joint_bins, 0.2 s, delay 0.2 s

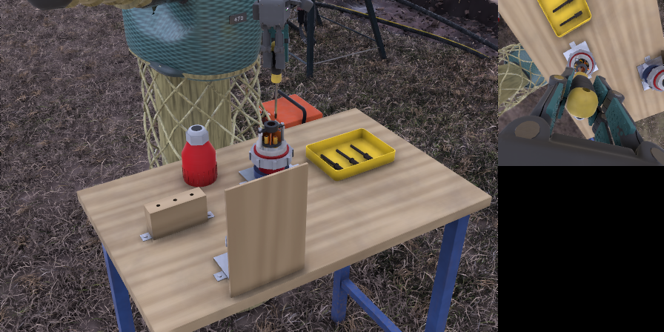R joints 114 49 82 119 -72 -90 27, 617 -156 337, 2 2 -100, 66 -75 0, 31. Torso joints 729. Base. Camera 1723 -943 913, -71 45 -54, 55 84 -2

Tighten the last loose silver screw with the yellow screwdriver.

123 130 134 128 128 124 50 49 128 128 128 128
